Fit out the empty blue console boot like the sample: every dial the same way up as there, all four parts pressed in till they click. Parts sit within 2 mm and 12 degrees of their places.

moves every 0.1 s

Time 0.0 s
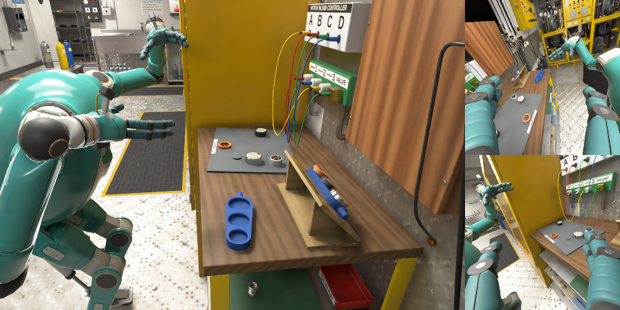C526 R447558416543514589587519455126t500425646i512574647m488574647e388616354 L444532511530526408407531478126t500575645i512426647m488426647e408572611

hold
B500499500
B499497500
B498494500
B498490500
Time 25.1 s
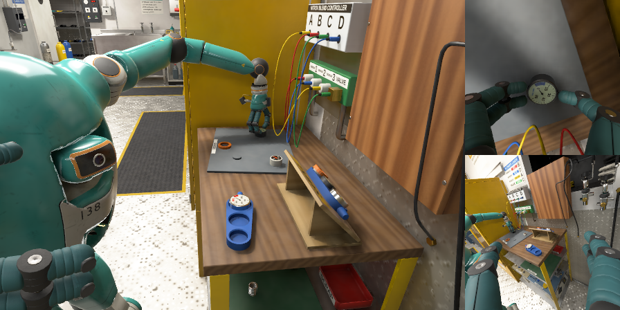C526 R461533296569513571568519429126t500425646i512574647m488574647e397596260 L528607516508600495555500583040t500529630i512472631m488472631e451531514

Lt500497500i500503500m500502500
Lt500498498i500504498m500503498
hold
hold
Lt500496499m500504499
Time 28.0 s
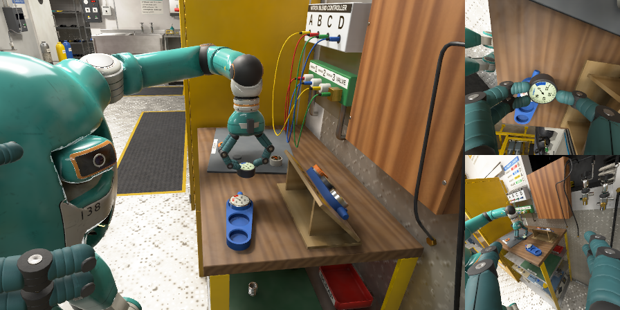C526 R461533296569514571568519429126t500425646i512574647m488574647e397596260 L508592412501600491599500517035t500528630i512475631m488475631e483537487

L494511448500507500500t500482490i500515493m500515493e526508458
L493514451
L493516457t500481490i500516493m500516493
L493519470499500500500
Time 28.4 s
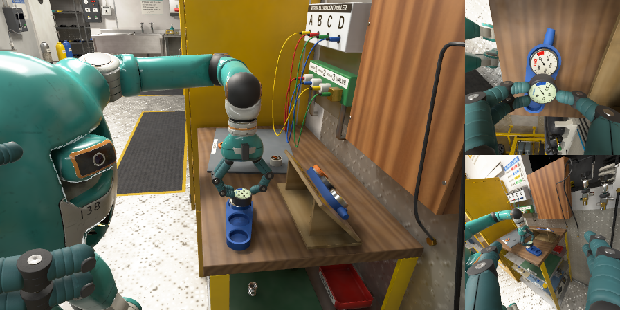C526 R461533296569514571568519429126t500425646i512574647m488574647e397596260 L505598390501600492599500511035t500528630i512475631m488475631e493541469

L496516482
L498510493i500515493m500515493
L499503498
L500500500i500514494
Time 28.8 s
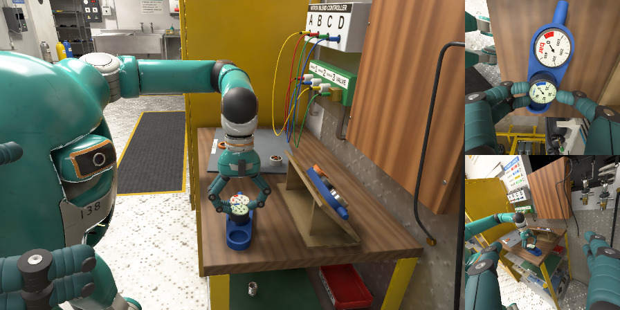C526 R461533296569514571568519429126t500425646i512574647m488574647e397596260 L503602385501600491599500511035t500528630i512475631m488476631e494544465

Lt500482490
hold
L500501501
L501501501
L501502500
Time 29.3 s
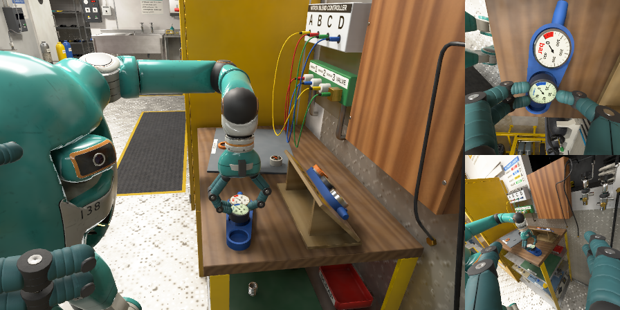C526 R461533296569513571568519429126t500425646i512574647m488574647e397596260 L503603386501600491599500511035t500528630i512475631m488476631e494545465

hold
L500503500
L500504500
L500506500
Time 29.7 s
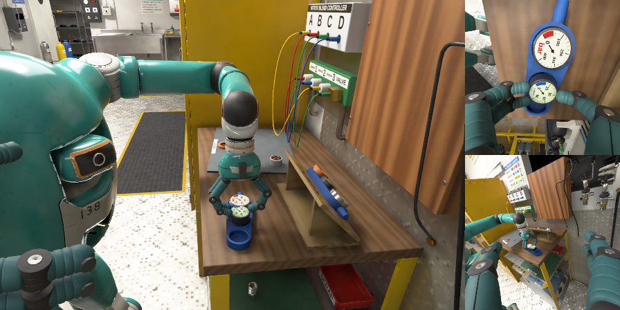C526 R461533296569513571568519429126t500425646i512574647m488574647e397596260 L504604386501600491599500511035t500528630i512475631m488476631e494545465

L500506500
L500505500
L500505500
L500506500
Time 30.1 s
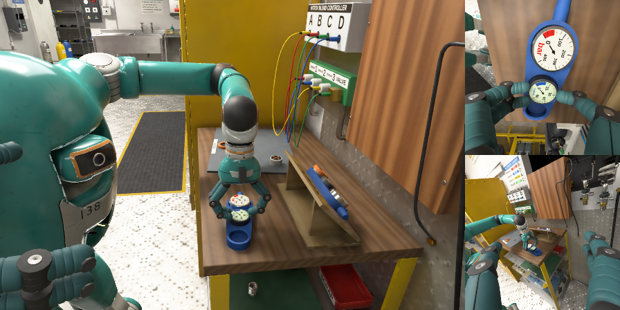C526 R461533296569513571568519429126t500425646i512574647m488574647e397596260 L504607386501600491599500511035t500528630i512475631m488475631e494547465

L500506500
L500507500
L500509500
L500511500t500481490i500516493m500517493
L500513500i500518492m500518492
L500515500t500480491
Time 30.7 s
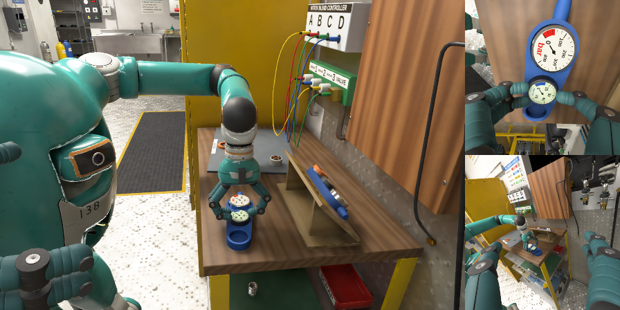C526 R461533296569513571568519429126t500425646i512574647m488574647e397596260 L504607385502600490599499511036t500528629i512475631m488475631e494547465

hold
hold
L500507501t500487495i500511496m500511496
L500501501t500498500i500502500m500502500
L500499500t500501500i500499500m500499500
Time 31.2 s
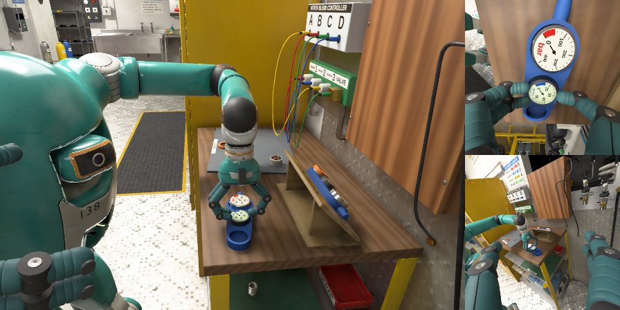C526 R461533296569514571568519429126t500425646i512574647m488574647e397596260 L503607385501600491599500511036t500528628i512475630m488475630e494548465

L500496501500500499500t500503500i500497500m500497500
L501487505498502495500t500505500i500496500m500496500
L503480511496505489500i500495500m500495500
L505479518493510481500i500496500m500496500
